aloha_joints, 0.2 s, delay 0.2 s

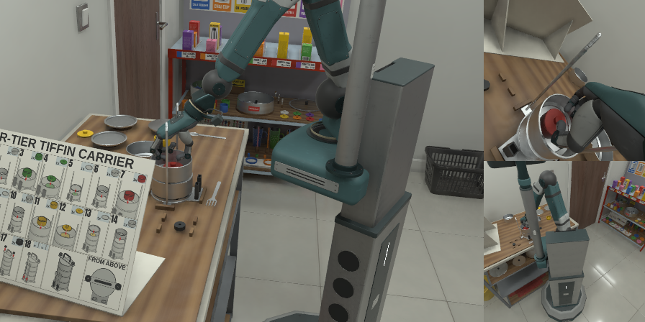R joints -46 13 137 -7 0, 356 325 1012, 0 0 -100, 70 72 0, 11, tips 18 28 106, 18 66 108, 7 43 74. Torso joints 701. Base. Camera -460 1215 1620, 50 -74 -45, -81 -58 6
[-0.798, 0.227, 2.383, -0.115, -0.002, 0.12, 0.018, 0.028, 0.106, 0.018, 0.066, 0.108, 0.007, 0.043, 0.074, 0.701, 0.000, 0.000, 0.000]

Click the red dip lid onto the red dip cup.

[-0.798, 0.265, 2.392, -0.164, -0.001, 0.12, 0.017, 0.028, 0.106, 0.018, 0.066, 0.107, 0.007, 0.043, 0.074, 0.701, 0.000, 0.000, 0.000]
